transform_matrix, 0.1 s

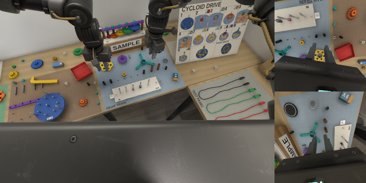R 564 -86 118, 0 0 -100, -92 -40 0, 24. L 475 166 120, -8 0 -100, 6 100 -1, 28. Base. Camera 111 -2 631, 42 0 -91, -1 -100 0
right matrix: 0.399 -0.917 0.001 0.564 -0.917 -0.399 0.003 -0.086 -0.002 -0.002 -1.000 0.118; gripper: 0.024
left matrix: -0.995 0.057 -0.081 0.475 0.058 0.998 -0.001 0.166 0.081 -0.006 -0.997 0.120; gripper: 0.028
base: 0.000 0.000 0.000

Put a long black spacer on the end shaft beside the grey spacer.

right matrix: 0.337 -0.942 -0.003 0.536 -0.942 -0.337 0.003 -0.059 -0.004 0.002 -1.000 0.100
left matrix: -0.906 -0.410 -0.101 0.508 -0.408 0.912 -0.045 0.200 0.110 0.000 -0.994 0.119
